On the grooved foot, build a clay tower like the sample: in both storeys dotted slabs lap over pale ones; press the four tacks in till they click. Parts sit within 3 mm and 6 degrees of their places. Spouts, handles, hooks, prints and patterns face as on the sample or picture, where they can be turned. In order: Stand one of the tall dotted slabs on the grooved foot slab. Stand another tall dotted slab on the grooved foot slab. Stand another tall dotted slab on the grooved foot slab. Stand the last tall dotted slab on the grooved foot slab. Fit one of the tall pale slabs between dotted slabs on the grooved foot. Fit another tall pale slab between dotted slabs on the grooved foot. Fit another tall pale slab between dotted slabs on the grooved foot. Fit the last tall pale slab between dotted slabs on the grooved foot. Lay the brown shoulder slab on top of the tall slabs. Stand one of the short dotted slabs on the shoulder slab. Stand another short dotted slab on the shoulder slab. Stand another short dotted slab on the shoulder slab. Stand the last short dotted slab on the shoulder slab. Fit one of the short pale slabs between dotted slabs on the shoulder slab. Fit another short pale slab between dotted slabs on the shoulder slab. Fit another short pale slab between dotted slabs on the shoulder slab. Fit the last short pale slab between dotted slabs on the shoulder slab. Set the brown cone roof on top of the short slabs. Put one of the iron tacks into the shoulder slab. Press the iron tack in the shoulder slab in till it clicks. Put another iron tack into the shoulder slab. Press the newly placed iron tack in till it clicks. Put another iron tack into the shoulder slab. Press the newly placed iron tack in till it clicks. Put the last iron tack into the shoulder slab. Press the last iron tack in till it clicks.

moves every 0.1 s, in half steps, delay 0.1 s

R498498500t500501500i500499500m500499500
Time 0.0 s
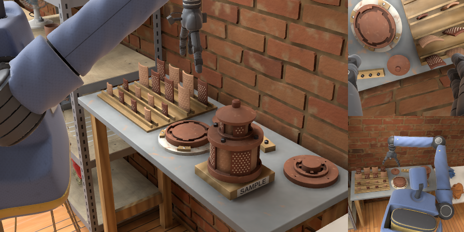C527 R508649645500600500481500598152t500408677i515590678m485590678e507539537

Rt500509500i500491500m500491500
R498496500t500512500i500488500m500488500
R498494498t500511499i500489499m500489499
Rt500508499i500490499m500490499
Rt500506500i500489500m500489500
Rt500506500i500488500m500488500
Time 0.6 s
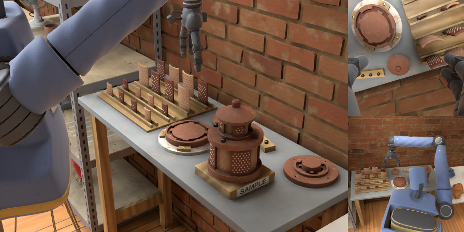C527 R508649645500600500481500598130t500422676i515575678m485575678e507539537

Rt500506500i500488500m500488500
Rt500507500i500488500m500488500
R496498500t500508500i500488500m500488500
R496496500t500509500i500488500m500488500
R496496500t500509500i500488500m500488500
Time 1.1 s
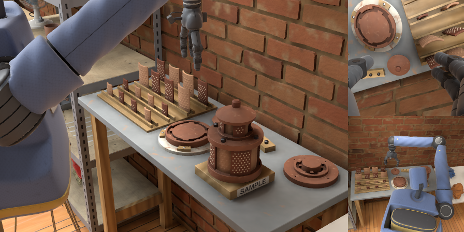C527 R508649645500600500481500598098t500434677i515555678m485555678e507539537

Rt500509500i500488500m500488500
Rt500509500i500488500m500488500
Rt500510500i500488500m500488500
Rt500510500i500488500m500488500
Rt500512500i500488500m500488500 B499505500
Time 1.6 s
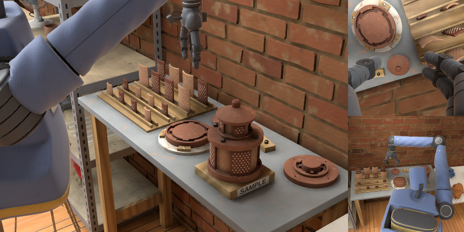C527 R508649645500600500481500598070t500447677i515539678m485539678e507539537

Rt500512500i500488500m500488500 B497513500
Rt500512500i500489500m500489500 B495523500
Rt500512500i500495500m500495500 B492533500
Rt500512500i500496500m500496500 B490543500
Rt500513500 B489550500
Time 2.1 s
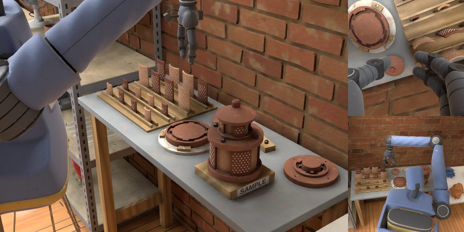C527 R505649653500600500481500598036t500465677i515523678m485523678e503539546

Rt500501499i500497499m500497499 B488556500
Rt500503499i500495499m500495499 B486561500
Rt500501500i500499500m500499500 B485566500
Rt500506500i500499500m500499500 B485567500
Rt500507498i500498499m500498499 B485569500
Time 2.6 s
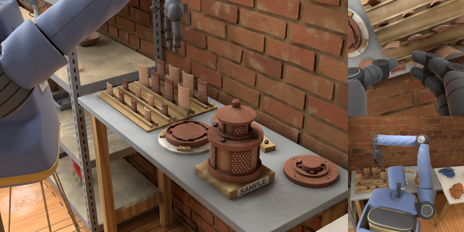C527 R492649682500600500481500598022t500474676i515519677m485519677e491539574

Rt500502500i500502500m500502500 B485565500
Rt500500501 B486562500
B487558500
Ri500501501m500501501 B488552500
B490544501
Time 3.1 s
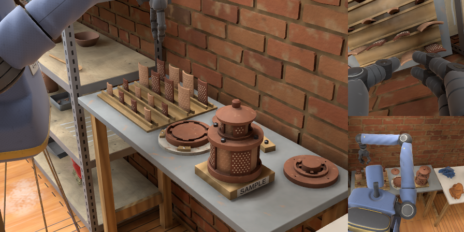C527 R478649714500600500481500598020t500478677i515520677m485520677e476539605

B492534501
B494525500
B497514500
hold
hold
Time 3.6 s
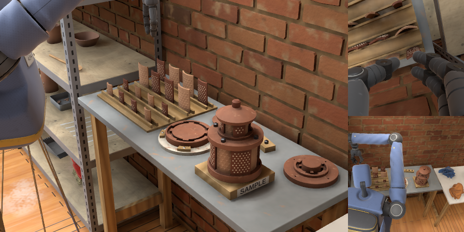C527 R470649730500600500481500598020t500478677i515521678m485521678e470539621

hold
hold
hold
R498504504500486500500
R502512504500470500500
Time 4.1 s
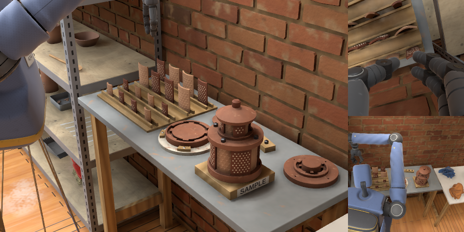C527 R470649730500600500481500598020t500478677i515521678m485521678e469539621

R503520506502454500500
R503524510502442500500
R503528510502436502500e493498511
R505528512502432502500e491496511
R505528510504432502500e491498513
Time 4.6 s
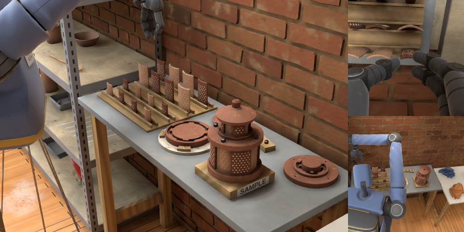C527 R472655732499600501441499581020t500478677i515521678m485521678e468539623

R505528510502434502500
R505530510502432502500
R505530512502432502500
R505530512502432502500
R505528512502434502500e481498528
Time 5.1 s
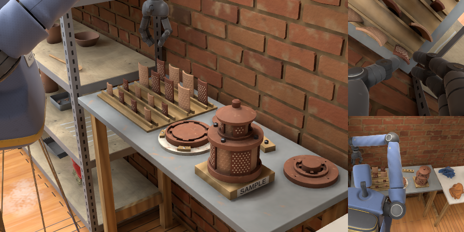C527 R474663734497600501405496531020t500478677i515521678m485521678e465538628

R505530510502434502500
R503530510500432502500
R505530510500434500500e487514531
R505528510500440500500e506532523
R505526508500448502500e520542516
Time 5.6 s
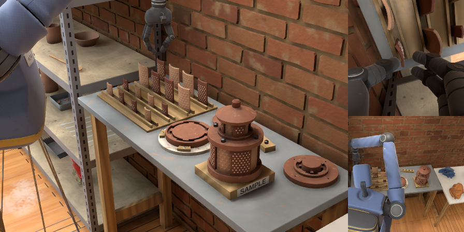C527 R476672738495600498407494465020t500478677i515521678m485521678e460540637

R503522506500462502500e517538514
R500510502500480500500e509522509
R496502500
hold
R498498498
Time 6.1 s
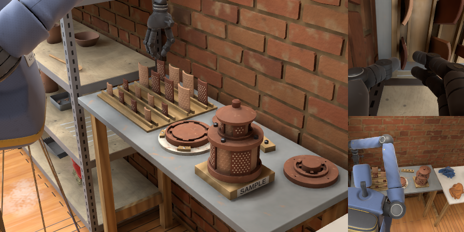C527 R477676739494600496418493444020t500478677i515521678m485521678e462545639

R500500498
R502512496
R502524496
R500532496
R498534498
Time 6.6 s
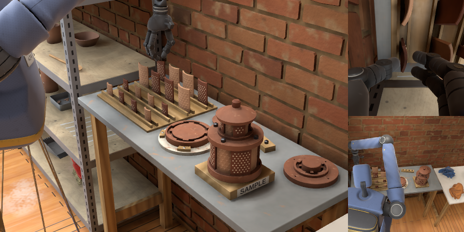C527 R477680738495600496417493444020t500478677i515521678m485521678e464548639

R498530498502500500500
R498524500e518530500
R498512500e514522501
Re506512503
hold
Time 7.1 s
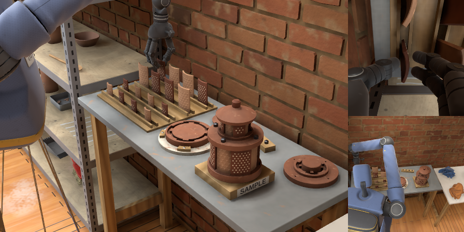C527 R477687739494600497417494444020t500478677i515521678m485521678e467552639

hold
Rt500505500i500495500m500495500
Rt500506500
Rt500506500i500494500m500494500
Rt500506500i500494500m500494500
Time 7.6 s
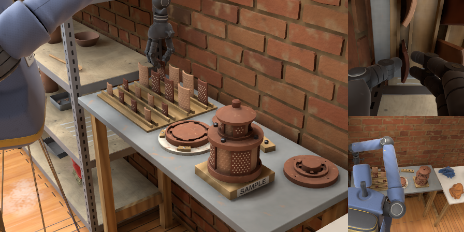C527 R477687738495600497417494444012t500482677i515517678m485517678e467552639

Rt500506500i500494500m500494500
Rt500506500i500494500m500494500
Rt500501500i500497500m500497500
Rt500505498i500496498m500496498
Rt500509495i500493496m500493496
Rt500513494i500491496m500491496
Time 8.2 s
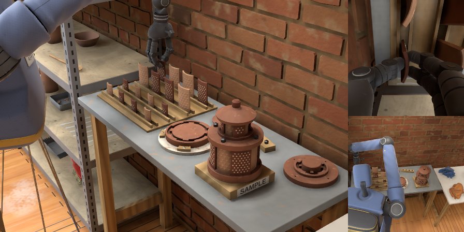C527 R477687738495600497417494444001t500487677i515511679m485511679e467552639

hold
R498490498m500491496
R498462498i500491496
R498430498
R498402498
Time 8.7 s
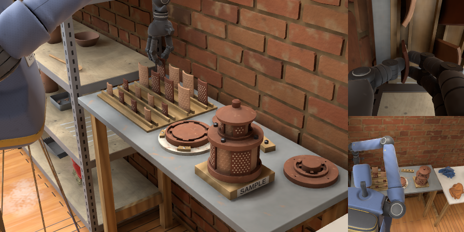C527 R477680738495600497417494444000t500488677i515511678m485511678e465548638

R498392496
R502390482500498500500
R506400461500494500500
R511420433500490500500e492440437
R515442410500486502500e504446419
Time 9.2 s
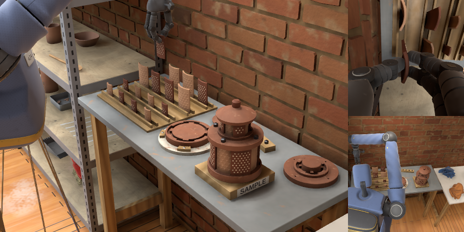C527 R478656733495600497419495442000t500488677i515511678m485511678e461535630

R518462396500484502500e515458410
R519476392500484502500e519466408
R519488390500484504500e519472408
R519492392498482504500e515476408
R518496394498482502500e513482412
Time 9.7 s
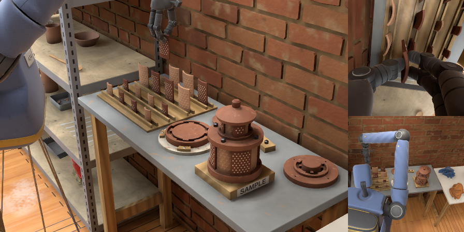C527 R483648705494600498428494430000t500488677i515511678m485511678e464522605

R517502392498484502500e511484412
R517504392500484502500e509486413
R518506396500484502500e506490417
R518510396498482502500e506492419
R518512394498482502500e504494421
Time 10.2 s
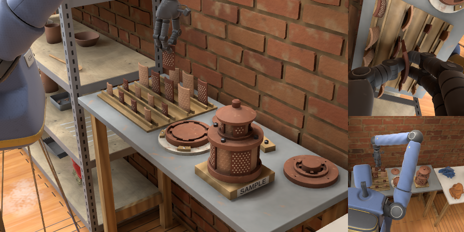C527 R488650676493600497440494420000t500488677i515511678m485511678e466518580

R518514396500484502500e502496421
R518516396500484502500e499498424
R518518396498484502500
R518520398498484500500e512520418
R518522398498484500500e525538405
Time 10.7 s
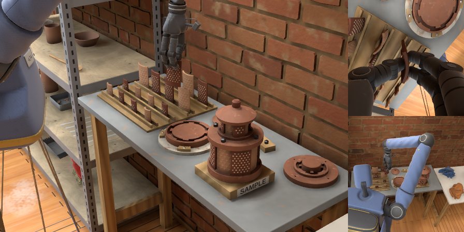C527 R493656644491600496455493411000t500488677i515511678m485511678e466518553

R520524396498484502500e532556398
R520526398498484502500e532564396
R518530398498484502500e524562399
R516532400498484500500e519562406
R516534402498484500500e515564408
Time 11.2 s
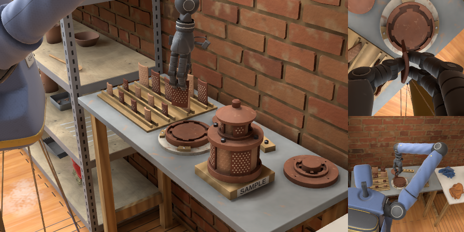C527 R498663618490599495467492406000t500488677i515511678m485511678e471530530

R515540408498484502500e506550423
R514544416498486502500e500538440
R510540441498490500500e507544453
R505532465e517554464
R501518488498498498500e514538481
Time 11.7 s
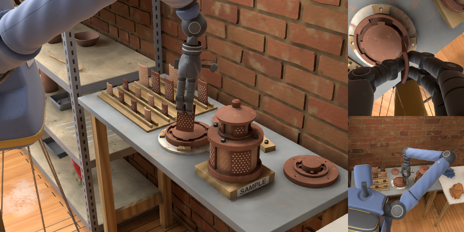C527 R502674597489599494479492403000t500488677i515511678m485511678e472543510

hold
hold
hold
hold
hold
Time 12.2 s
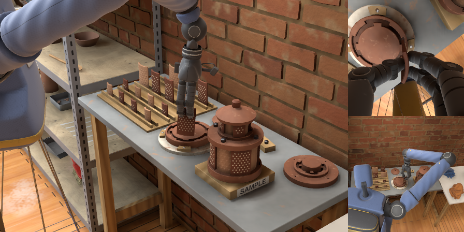C527 R502676596490599493479491403000t500488677i515511678m485511678e474547508

hold
R498496504
R498496504
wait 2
R496508498502498502500
R496518498
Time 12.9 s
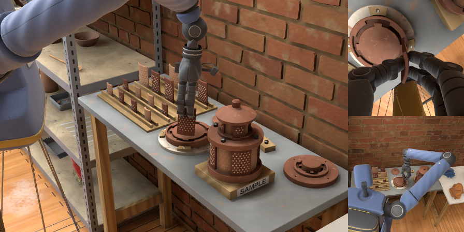C527 R502676596490599493479491403000t500488677i515511678m485511678e474547508

R496520498502498502500
R498512502
R498506502
R500504502500500498500
R502502500
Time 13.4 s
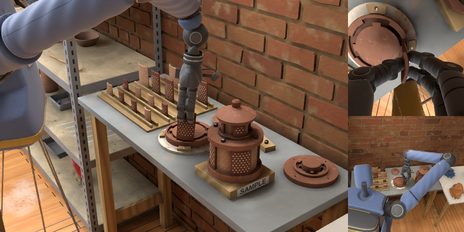C527 R502680596488599495481492402000t500488677i515511678m485511678e476550507

R502500500
R498500500500500496500
R492502501501500492500
R488506501501498488500
R486508501501496486500
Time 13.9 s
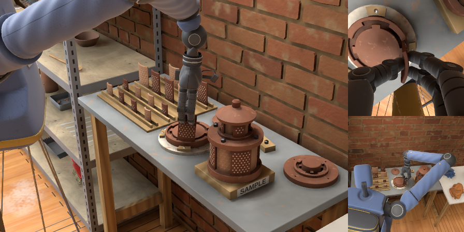C527 R502682596492600495481493402000t500488677i515511678m485511678e475551506

R490504503499498490500
hold
R498498502500500498500
hold
hold
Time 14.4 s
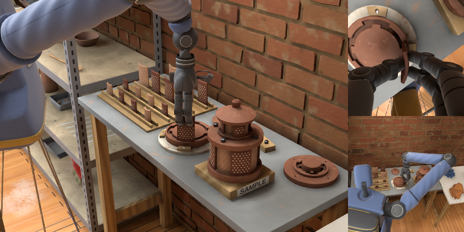C527 R501683596499600494482494402000t500488677i515511678m485511678e475551506

Rt500509496i500494498m500494498
Rt500503499i500498499m500498499
Rt500499500i500501500m500501500
Rt500498500i500502500m500502500
Rt500497500i500503500m500503500
Rt500496500i500504500m500504500
R496498502t500492500i500507500m500508500
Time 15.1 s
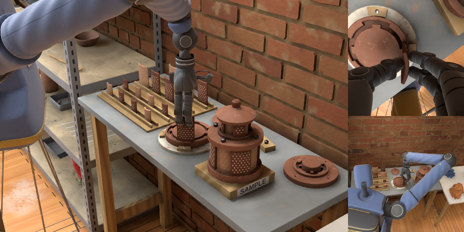C527 R501683596499600494482494402006t500485677i515514678m485514678e475551505

Rm500506500
hold
hold
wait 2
R498464500e485482493
R499430506500502500500e476464496
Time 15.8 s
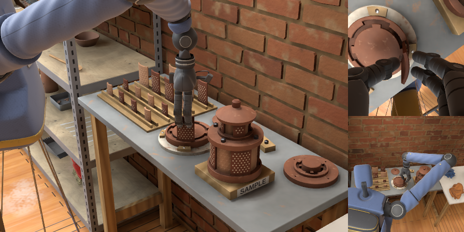C527 R501683596499600494482494402019t500478677i515520678m485520678e475551506

R504422538500510500500e488460523
R511434571498518500500
R518456597498526500500
R521476606500530500500
R521488608500530500500e533500593
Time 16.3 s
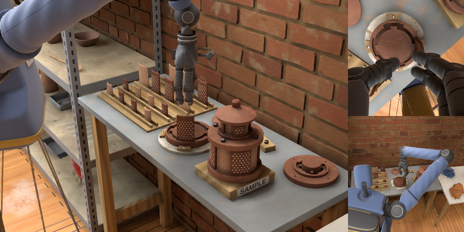C527 R504667611498600494467494406020t500478677i515520678m485520678e477541521

R519492609500530500500e532502597
R517496611500530500500e532510595
R519500611502530500500e532518595
R519504609502528498500
R521506610500530498500
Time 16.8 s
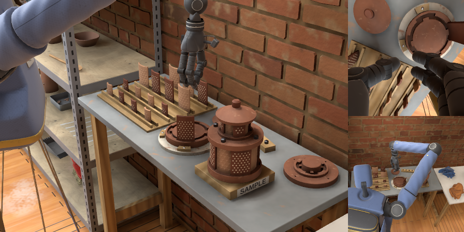C527 R510666640496600495442493418020t500478677i515520678m485520678e485543548

R519512611500530500500
R519516609502530500500
R518522605502528498500e517534595
R518526597500526498500
R511530575500520498500
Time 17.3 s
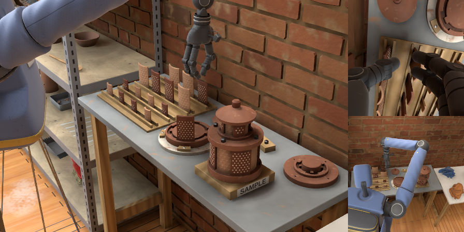C527 R516670666494600496424493435020t500478677i515520678m485520678e489549570

R507530548502514498500
R502518520
hold
hold
hold
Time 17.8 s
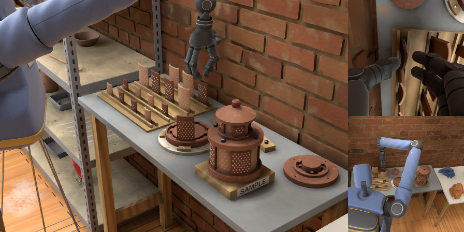C527 R518676677495600496418494444020t500478677i515520678m485520678e491555580

R500512500
R500526498500502500500
R500534498
R498536500
R496532502
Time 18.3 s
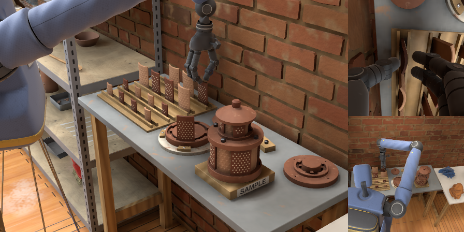C527 R518681677495600497417494444020t500478677i515520678m485520678e493558580

R496524502
R498512502
hold
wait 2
Rt500506500i500494500m500495500
hold
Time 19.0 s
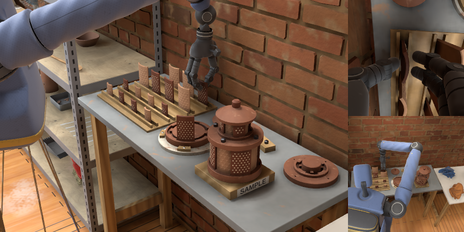C527 R518687677495600497417494444019t500478677i515520678m485520678e494562580

Rt500506500i500494500m500495500
Rt500506500i500494500m500495500
Rt500506500i500494500m500495500
Rt500506500i500494500m500495500
Rt500501500i500499500m500498500
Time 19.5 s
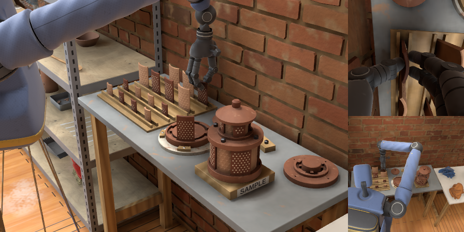C527 R518687677495600497417494444003t500487677i515512679m485513678e494562580

Rt500505497i500496497m500497498
Rt500509495i500492496m500493497
Rt500513494i500490496m500491496
hold
hold
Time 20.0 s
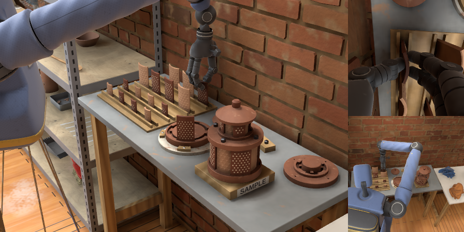C527 R518687677495600497417494444000t500488676i515510678m485512678e494562580

R496462500t500511495
R498424498500498500500e482454498
R497398492500490500500
R496392480500478500500
R500398462500460500500
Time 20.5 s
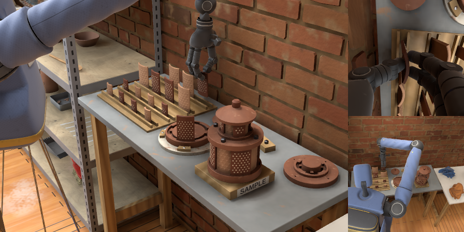C527 R518674676495600497419494442000t500488676i515510678m485512678e491553579

R503410445500444502500
R501436434498432504500
R501458430498426504500e468448459
R499480430498424504500e472458461
R499492430498424502500e476466460
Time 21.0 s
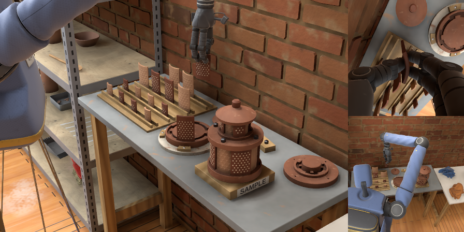C527 R519654661495600495459493409000t500488676i515510678m485512678e482536567

R499502430498424502500e478470460
R501508428498426502500e480476462
R501514428498424502500e482480462
R501518430498426502500e497500454
R501524428496424502500e507516445
